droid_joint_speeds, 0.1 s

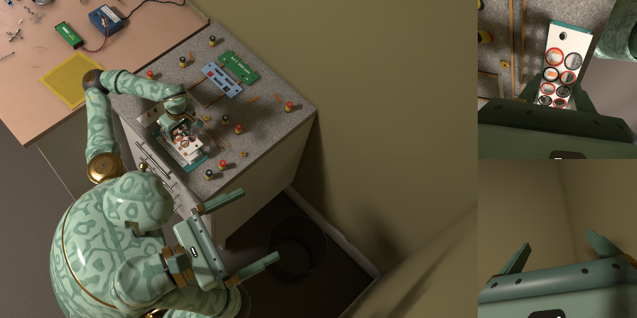R joints 169 11 -17 70 99 -165 -90, 349 -234 745, 99 3 10, 3 -100 -2, 110. L joints 116 82 -73 132 -124 134 -70, 405 347 89, -1 0 -100, -96 -30 1, 59. Torso joints 123. Base. Camera 187 -447 1508, 22 39 -89, 90 -43 4

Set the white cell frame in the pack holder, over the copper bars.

[0.00, 0.00, 0.00, 0.00, 0.01, 0.00, 0.00, 0.00, -0.11, -0.10, -0.11, -0.26, 0.06, 0.09, -0.18, 0.54, 0.000, 0.000, 0.000, 0.00]
